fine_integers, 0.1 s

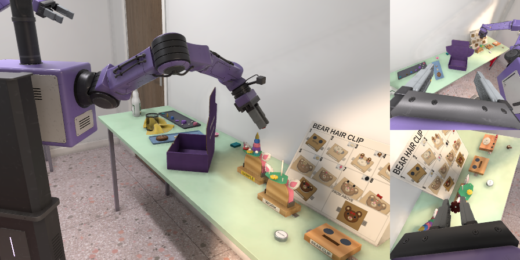R 240 -741 290, -14 -60 -79, -97 24 -1, 24. L 437 110 637, 17 -87 -47, -98 -12 -15, 94. Base. Camera -848 -729 647, 92 20 -34, 21 -98 0
23982,-74101,29013,15799,-20322,5568,2445,43727,11041,63726,16384,-15897,11329,9400,0,0,0

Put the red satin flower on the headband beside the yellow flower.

21629,-76002,23096,14145,-21279,5007,2421,43694,11024,63742,16383,-15894,11324,9400,-3,0,3
